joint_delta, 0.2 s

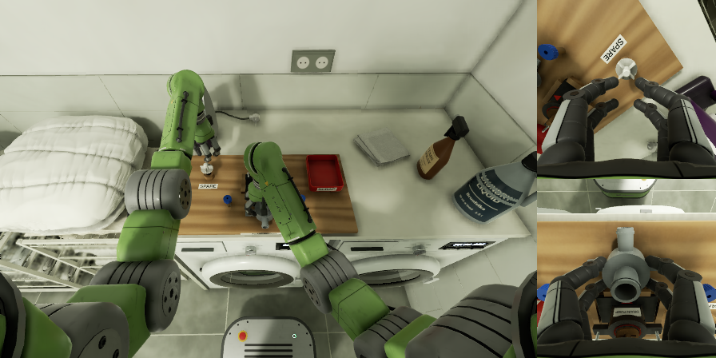R joints -28 4 39 70 120 148 56, 477 13 57, 0 0 -100, -3 100 0, 52, tips 19 -35 146, 18 33 146, -18 34 146, -18 -36 147. L joints 2 31 51 19 45 -127 -92, 650 213 137, 0 0 -100, 71 71 0, 22, tips 18 19 147, 18 -19 146, -18 -19 147, -18 19 147. Torso joints 802. Base. Head 0 54. Camera 107 1 743, 58 0 -81, 0 -100 0

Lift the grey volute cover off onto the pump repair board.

R501504488503510487509501t500499500i500501500m500501500r500499500 L500503497499499501499501t500500500i500500500m500500500r500501500 B500500500
